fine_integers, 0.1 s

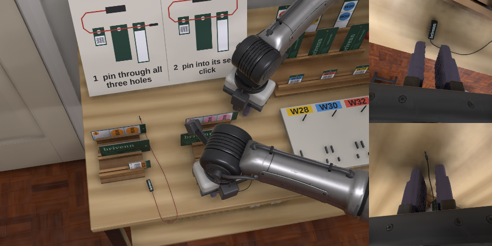R 304 -46 25, 0 0 -100, -80 60 0, 16. L 383 150 46, 0 -2 -100, -95 -31 1, 17. Base. Camera 475 443 884, -3 -46 -89, -100 4 2
30429,-4611,2517,-14107,28068,-20,1580,38264,15011,4557,25259,-18384,239,1726,0,0,0

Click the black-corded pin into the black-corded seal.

30459,-4516,2217,-14103,28067,-18,1635,38201,15111,2557,25399,-18462,20,1727,-18,-9,1
